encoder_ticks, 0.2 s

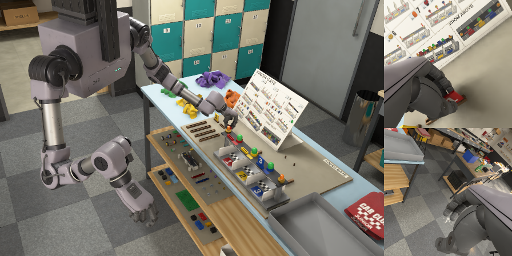R joints 9 18 125 16 -96 10, 481 -330 324, 0 0 -100, 100 0 0, 43, tips 15 18 124, 23 76 125, 5 76 125, -11 40 65, -27 38 59. L joints -13 37 72 1 -44 73, 337 639 52, 0 0 -100, -50 -87 0, 12, tips 15 -33 125, 22 -61 126, 5 -61 125, -11 -40 66, -27 -38 59. Torso joints 783. Base. Camera 979 -952 1203, -40 72 -57, 86 51 4
2155,2255,3465,2230,959,2165,43,15,18,124,23,76,125,5,76,125,-11,40,65,-27,38,59,1903,2469,2867,2061,1546,2874,12,15,-33,125,22,-61,126,5,-61,125,-11,-40,66,-27,-38,59,783,0,0,2048

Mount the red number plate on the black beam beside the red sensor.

2155,2255,3465,2230,959,2165,42,15,18,124,23,76,125,5,76,125,-12,40,65,-27,38,59,1903,2470,2867,2061,1546,2874,4,15,-38,125,21,-55,125,5,-56,125,-12,-40,66,-27,-38,59,783,0,0,2048
